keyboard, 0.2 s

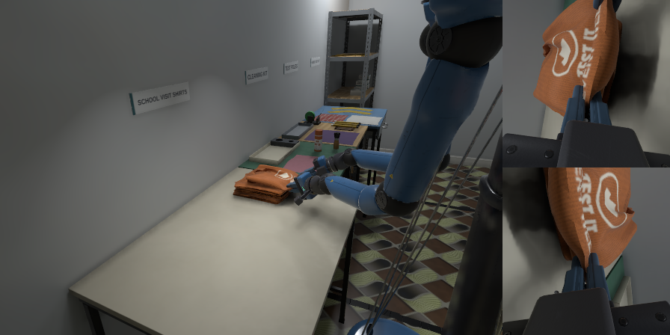R 208 549 1236, -86 46 23, -42 -89 21, 8. L 146 547 1124, -49 41 77, 42 89 -21, 10. Base. Camera 619, -1 37 93, 100 3 0

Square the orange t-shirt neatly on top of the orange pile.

R> r1 x2 L> r1 x5
